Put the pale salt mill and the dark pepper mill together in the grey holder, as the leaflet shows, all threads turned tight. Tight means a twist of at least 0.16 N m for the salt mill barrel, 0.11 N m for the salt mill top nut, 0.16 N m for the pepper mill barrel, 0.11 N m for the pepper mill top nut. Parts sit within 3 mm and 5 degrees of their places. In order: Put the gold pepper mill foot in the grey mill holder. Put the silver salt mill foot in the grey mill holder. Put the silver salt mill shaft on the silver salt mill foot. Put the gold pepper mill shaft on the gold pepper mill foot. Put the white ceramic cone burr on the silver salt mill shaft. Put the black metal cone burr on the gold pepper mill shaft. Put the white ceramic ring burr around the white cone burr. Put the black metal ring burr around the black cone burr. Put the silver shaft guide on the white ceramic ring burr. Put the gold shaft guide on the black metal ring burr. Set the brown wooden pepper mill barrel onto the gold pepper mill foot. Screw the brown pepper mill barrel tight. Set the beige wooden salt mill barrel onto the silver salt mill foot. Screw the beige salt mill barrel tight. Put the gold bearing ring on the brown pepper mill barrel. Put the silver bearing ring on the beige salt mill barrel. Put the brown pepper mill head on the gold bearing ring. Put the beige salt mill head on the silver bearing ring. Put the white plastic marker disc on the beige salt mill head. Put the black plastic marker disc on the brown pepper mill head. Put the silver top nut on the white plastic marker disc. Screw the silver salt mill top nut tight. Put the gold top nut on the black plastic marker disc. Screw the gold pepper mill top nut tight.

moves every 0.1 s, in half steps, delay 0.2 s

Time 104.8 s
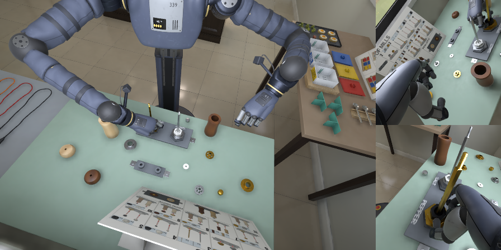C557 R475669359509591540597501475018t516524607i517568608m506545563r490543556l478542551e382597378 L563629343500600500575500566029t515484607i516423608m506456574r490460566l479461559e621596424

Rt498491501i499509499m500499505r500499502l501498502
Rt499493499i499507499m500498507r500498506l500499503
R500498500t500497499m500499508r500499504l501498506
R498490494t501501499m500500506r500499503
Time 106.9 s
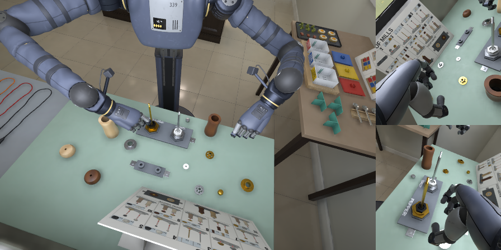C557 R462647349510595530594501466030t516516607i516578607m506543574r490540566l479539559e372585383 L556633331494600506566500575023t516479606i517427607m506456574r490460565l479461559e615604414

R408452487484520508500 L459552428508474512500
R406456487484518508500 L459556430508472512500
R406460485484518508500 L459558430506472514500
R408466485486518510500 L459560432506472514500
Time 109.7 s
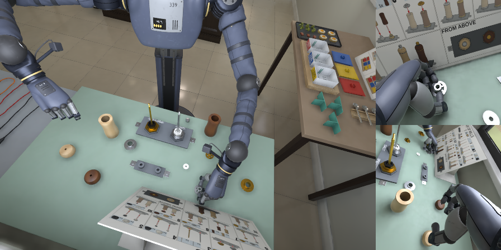C557 R413630341500600500577500437030t516516607i516578607m506543574r490540566l479539559e351575421 L526678292460591507516500599012t517473605i518435607m506457573r490460566l479461559e575628388

Li500505500
Lt500497500i501505500
Li501505500
Lt500500499i500502499r500500499
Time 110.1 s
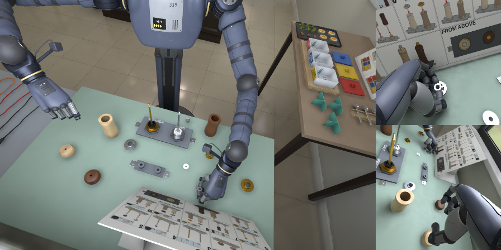C557 R413630341500600500577500437030t516516607i516578607m506543574r490540566l479539559e351575421 L526677292460591507516500599005t517469607i518440608m506457574r490460566l478461560e575628388

Lt500498498i500503497m500500498r500500498l501500498
Lt501495497i501505496m500500497r500500497
Lt501497498i501503498m500500497r500500497l501499497
Lt500500499i500502499m500500497r500500497l501500497
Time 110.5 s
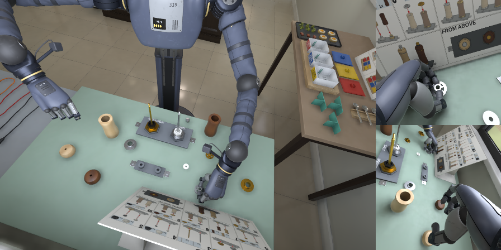C557 R413630341500600500577500437030t516516607i516578607m506543574r490540566l479539559e351575421 L526678292460591507516500599004t517468606i518441608m506456573r490460565l479461559e575628388

Lm500500497r500500497
Lt499500500m500500497l500500498
Lm500500497r500499498
hold
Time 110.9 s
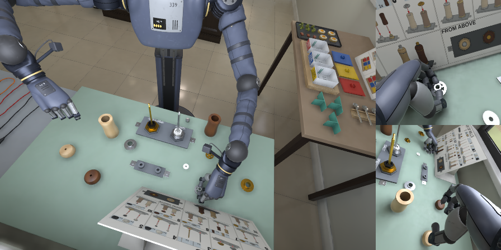C557 R413630341500600500577500437030t516516607i516578607m506543574r490540566l479539559e351575421 L526678292460591507516500599005t518468605i518441607m506456569r490460561l479461556e575628388

L500498500
L500488502
L498474504500502500500
L494458516500508500500
L490444532500516500500e532486506
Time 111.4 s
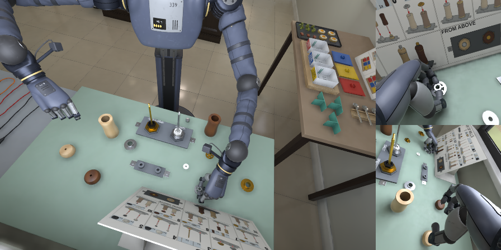C557 R413630341500600500577500437030t516516607i516578607m506543574r490540566l479539559e351575421 L526677292460591507516500599005t517468606i518441608m506456567r490459560l479460555e575628388

L483434548500522500500t500498499i500503499r499499499l500499499e540484510
L479426560500526500500i501504499m500499499
L477424568500528502500t501497498i501505498m500499498r500499498l500499498
L475424572500530502500t500497498r500499498l500499498
